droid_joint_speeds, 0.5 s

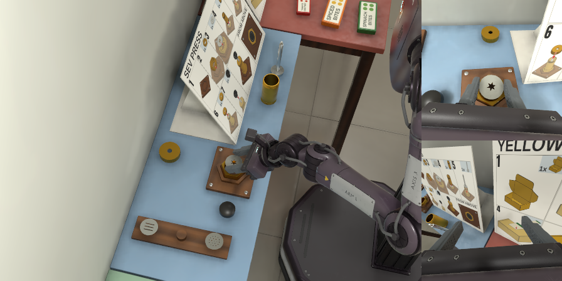R joints -11 84 -24 79 -21 39 -114, 461 -483 208, 54 54 -65, 52 -82 -25, 110. L joints -10 31 -42 98 17 -34 -150, 441 134 67, 68 -12 -72, -18 -98 0, 44. Torso joints 915. Camera 329 955 1500, 11 -52 -85, -97 -22 1

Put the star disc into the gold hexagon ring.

[0.00, 0.00, 0.00, 0.00, 0.00, 0.00, 0.00, 0.00, 0.02, -0.03, -0.02, -0.09, 0.01, 0.06, 0.01, 0.61, 0.000]
